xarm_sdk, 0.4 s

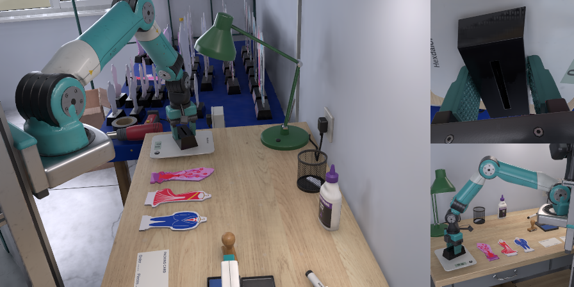R 715 78 58, 0 0 -100, -91 42 0, 53. Camera -87 -912 686, 61 64 -47, 69 -72 -7
arm.set_servo_cartesian([714.5, 77.9, 57.7, -180.0, 0.0, -114.9])
arm.set_gripper_position(476)

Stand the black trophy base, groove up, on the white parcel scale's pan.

arm.set_servo_cartesian([714.4, 77.8, 52.1, -179.9, -0.1, -114.9])
arm.set_gripper_position(738)
